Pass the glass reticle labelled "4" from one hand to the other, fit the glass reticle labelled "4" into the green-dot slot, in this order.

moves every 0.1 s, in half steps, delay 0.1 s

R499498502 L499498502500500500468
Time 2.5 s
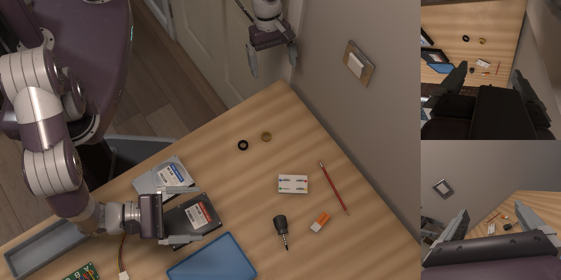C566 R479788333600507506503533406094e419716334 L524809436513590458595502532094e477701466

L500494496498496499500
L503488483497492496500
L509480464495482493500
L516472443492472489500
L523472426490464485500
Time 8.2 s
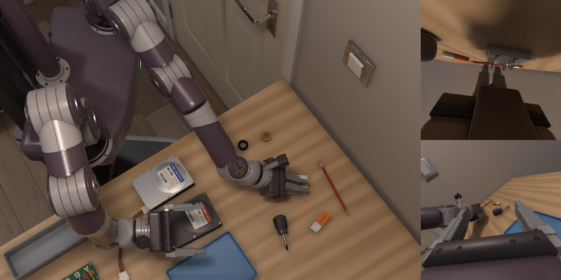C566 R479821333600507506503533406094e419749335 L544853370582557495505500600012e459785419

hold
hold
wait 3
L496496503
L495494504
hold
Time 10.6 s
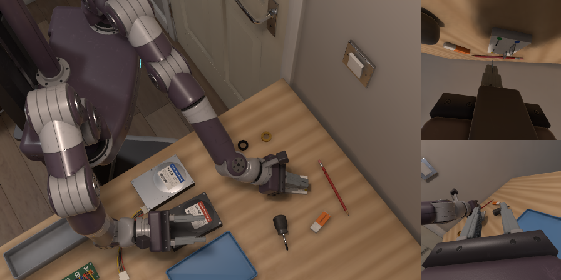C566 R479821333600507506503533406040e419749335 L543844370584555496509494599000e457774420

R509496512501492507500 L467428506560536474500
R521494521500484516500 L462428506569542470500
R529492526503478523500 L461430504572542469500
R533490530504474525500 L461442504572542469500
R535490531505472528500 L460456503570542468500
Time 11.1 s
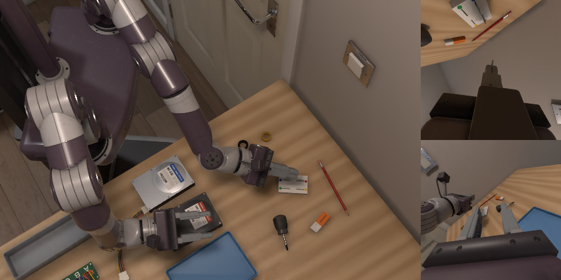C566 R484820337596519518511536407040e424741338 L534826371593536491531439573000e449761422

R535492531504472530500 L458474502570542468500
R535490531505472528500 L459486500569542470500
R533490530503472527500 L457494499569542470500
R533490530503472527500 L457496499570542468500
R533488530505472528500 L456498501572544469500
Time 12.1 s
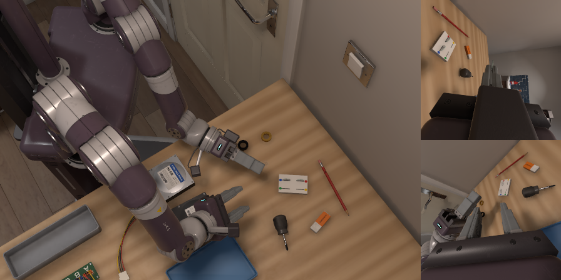C566 R503816352555555562531556423040e444728345 L512821371584521450489416447000e444749431

R530486528505472528500 L455504502569544470500
R530486528505472528500 L457504503567542471500
R530486528505474528500 L464502503557534477500
R530486528504474525500 L473502503542524482500
R530484528504474525500 L485500503522514489500
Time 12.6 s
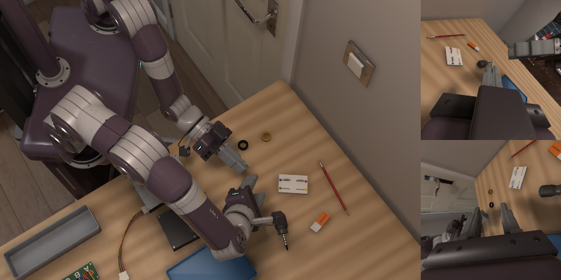C566 R512813359523562575533568434040e458733346 L502822371571533438450463422000e442741435

R531484527506472526500
R529486526506474526500 L497500501
R522490526505476524500
R504498525504482518500
R484508525503488511500
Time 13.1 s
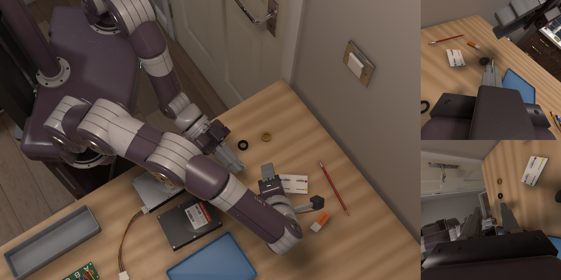C566 R519810365490560579531578445040e471745348 L501822371570535437445469422000e442741435

R468516524
R460520521502498501500
R466516515
R479512509
R488506505
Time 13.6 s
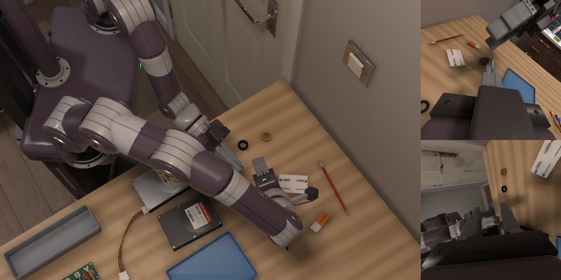C566 R512814370485559580530580447040e469743350 L501822371570535437445469422000e442741435

hold
hold
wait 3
R498496503
hold
R498496503
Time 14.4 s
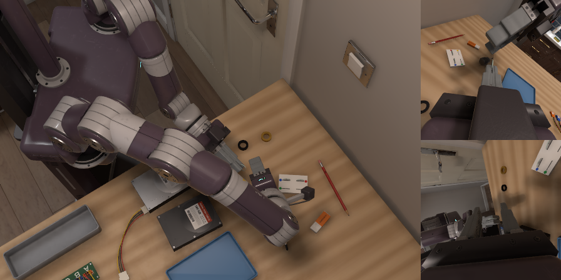C566 R511815371484559579530579447040e469743350 L501822371570535437445469422000e442741435

hold
hold
R493500505500500500490
R487502507498502499500
R481506510
R476510510498500499500
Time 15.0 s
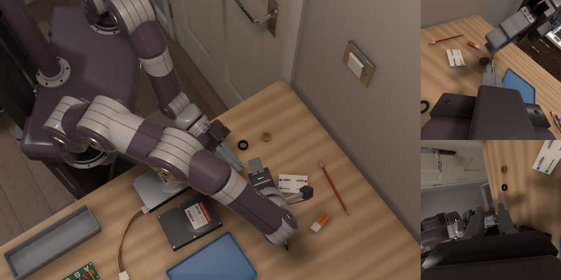C566 R510815371485559579530579447030e468741351 L501822371570535437445469422000e442741435

R476510510
R478510511
R482508508
R488504505
R494500503
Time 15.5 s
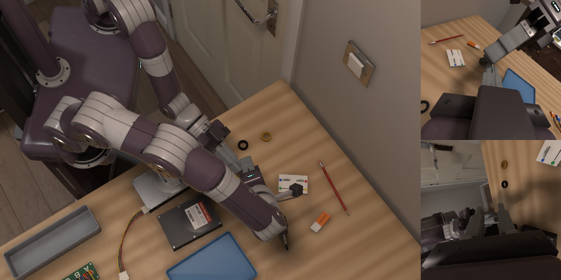C566 R505818373485559579530579446030e466740351 L501822371570535437445469422000e442741435

hold
hold
hold
R499498502498500499483
hold
R496498503500500500500
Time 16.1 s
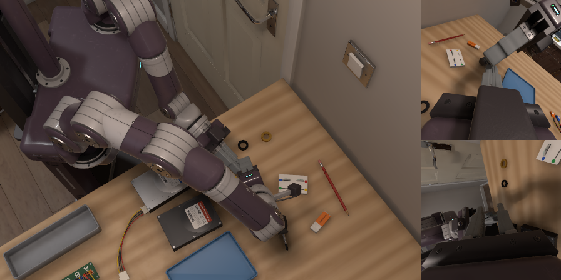C566 R504819373485560579530578446020e466739351 L501822371570535437445469422000e442741435

hold
hold
R498498503500500500491
hold
hold
L499498502500500500512
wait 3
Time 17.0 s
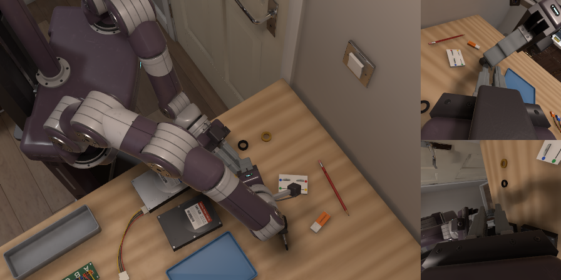C566 R504819374485560579530579446020e466739351 L501822371570535437445469422012e442741435

R500496500 L496500503
R505494498 L491502504
R514496496501496494500 L482504511
R524504498504490481500 L471504518
R535518499505484466500 L460502526
R544532499508476449500 L453496535
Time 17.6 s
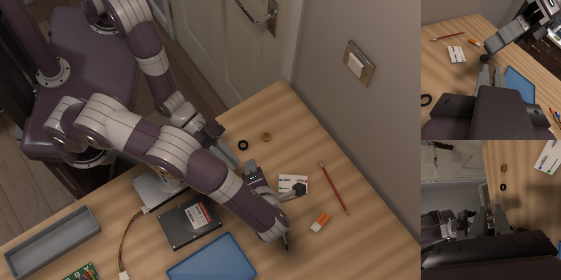C566 R509820372487560579543575450020e468743351 L496823375569535437445469422012e440740435

R548544500508470436500 L455494535
R552552502511466428500 L465494526
R554554503512464426500 L478496515
R554554503513464424500 L491496509
R548552504511468431500
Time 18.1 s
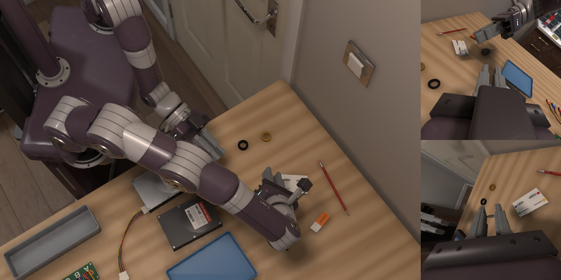C566 R523833372498557582591536477020e474761349 L488822380570535437445469422012e436737438

R542554503510472437500
R530552503507478451500
R517552503503486470500
R508542502502496485500
R502530501501500494500
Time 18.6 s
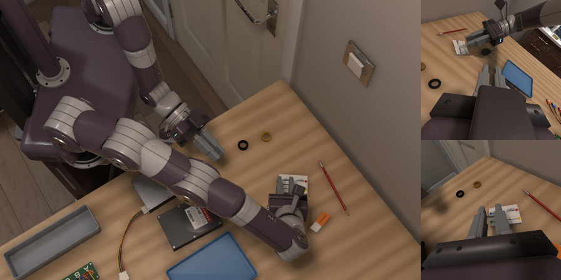C566 R530846372503552585600501495020e475780348 L488822380570535437445469422012e436737438

R499516502
hold
hold
hold
R502504501498502499500
R505510503498506499500
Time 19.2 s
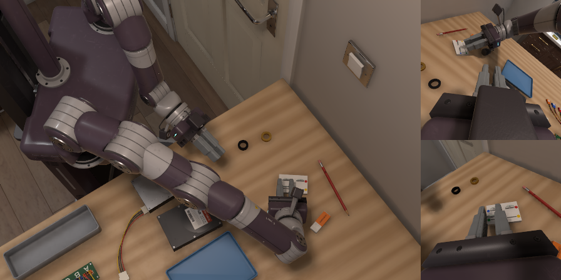C566 R531848372504552585600500495020e475783348 L488822380570535437445469422012e436737438

R505512503
R503510504498502499500
R501508503
R499506502
R497504501
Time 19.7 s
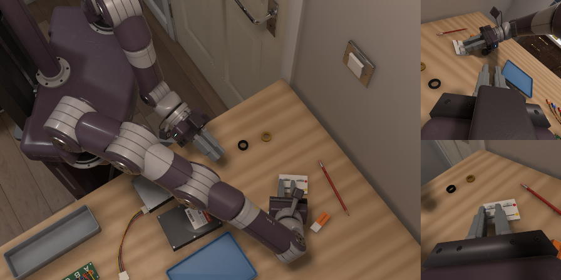C566 R532852372507553584600500492020e475785348 L488822380570535437445469422012e436737438

R497502501
hold
R497498501496500500500
R499498502491500500500
R498498503484500500500
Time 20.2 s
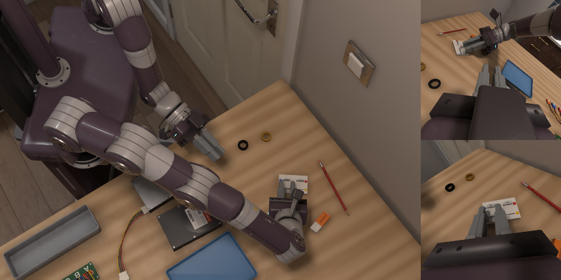C566 R532852372507555583600500492020e475784349 L488822380570535437445469422012e436737438

R498500503478500502500
R497500505476500502500
R497500505478500502500
R498500503482500499500
hold
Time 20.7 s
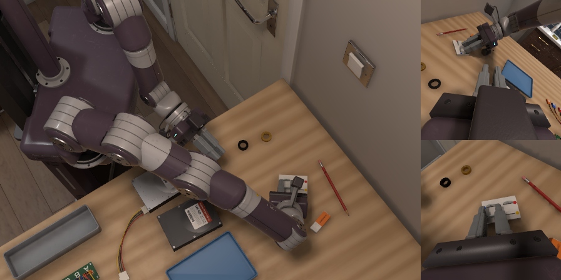C566 R532853373506568573600499492020e476773353 L488822380570535437445469422012e436737438

R498498503496500500500
hold
hold
hold
R499500502
R499504502
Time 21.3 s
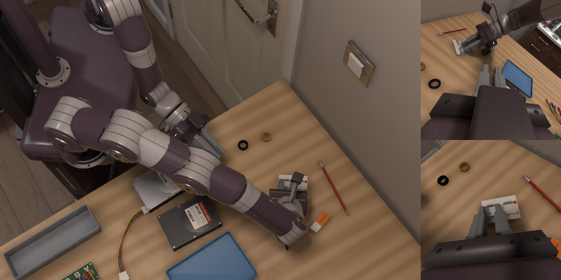C566 R532853373507571570600499492020e476773353 L488822380570535437445469422012e436737438

R499504502
R497502501
R497502501
hold
hold
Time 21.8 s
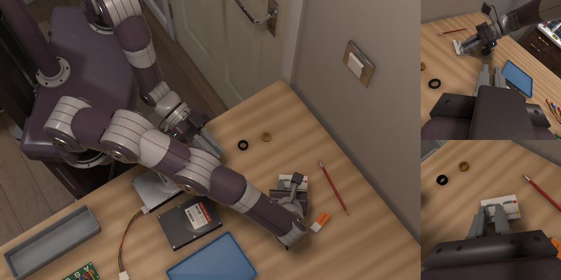C566 R532854373507570571600499492020e476773353 L488822380570535437445469422012e436737438

R499502502499500502510
hold
hold
hold
R496498503
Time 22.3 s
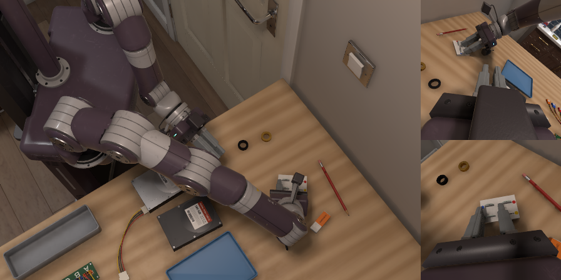C566 R532854373506571571600500492030e476774353 L488822380570535437445469422012e436737438

R496490503
R498474499
R498454492
R497436480
R495422468
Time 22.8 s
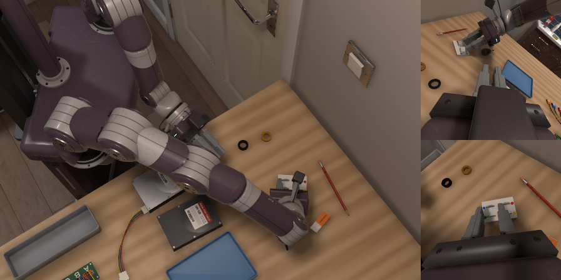C566 R532846370506571570600500491030e475767352 L488822380570535437445469422012e436737438

R495424463
R496438470
R498460483
hold
hold
